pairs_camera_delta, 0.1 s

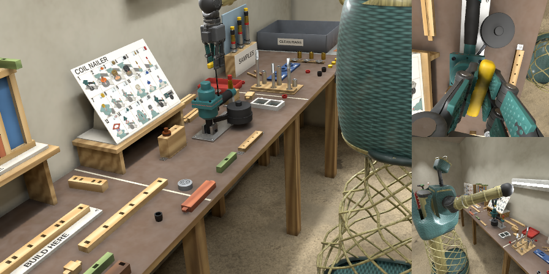R 37 -283 1922, 9 91 41, 76 20 -61, 17. Base. Camera 845, -9 -90 -42

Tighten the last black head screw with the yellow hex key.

position x=-1 y=-6 z=-2 rotation rx=-0.7 ry=-7.5 rz=-3.7 grip=-17 | base forward=+0 left=+0 turn_left=+0.0
